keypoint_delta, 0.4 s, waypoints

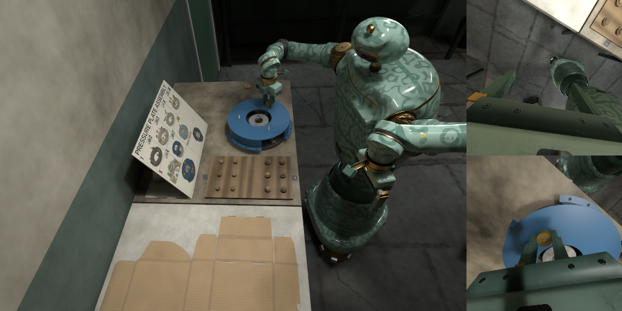R 92 841 1037, 0 100 0, 68 0 -73, 27. L 315 705 456, 0 100 0, -14 0 99, 110. Base. Camera 925, -6 75 66, 100 8 0

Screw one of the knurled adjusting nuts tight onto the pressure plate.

R499500501493501508507501491 L500500500 B500500500
